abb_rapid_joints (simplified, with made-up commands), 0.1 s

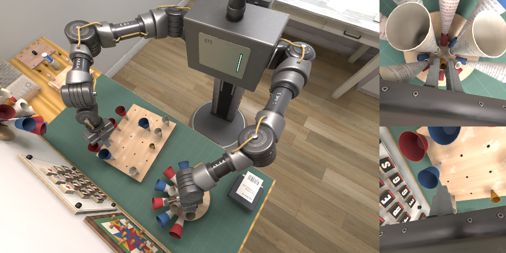R joints 106 36 -109 82 -68 5 55, 658 -304 184, 28 7 -96, -95 14 -27, 0. L joints 94 4 -115 49 -68 20 80, 674 124 82, 5 -9 -99, -86 -51 0, 14. Torso joints 715. Base. Camera 665 190 925, -32 -25 -91, -49 87 -7
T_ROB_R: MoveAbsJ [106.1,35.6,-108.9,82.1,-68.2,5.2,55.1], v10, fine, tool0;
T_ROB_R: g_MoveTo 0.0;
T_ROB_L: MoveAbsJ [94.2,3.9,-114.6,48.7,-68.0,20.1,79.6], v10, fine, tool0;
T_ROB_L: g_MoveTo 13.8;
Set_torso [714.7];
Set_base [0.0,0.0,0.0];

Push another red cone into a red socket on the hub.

T_ROB_R: MoveAbsJ [106.5,30.9,-113.8,66.3,-71.9,11.3,45.0], v800, fine, tool0;
T_ROB_L: MoveAbsJ [94.2,3.8,-114.6,48.6,-68.0,20.4,79.4], v20, fine, tool0;
T_ROB_L: g_MoveTo 9.0;
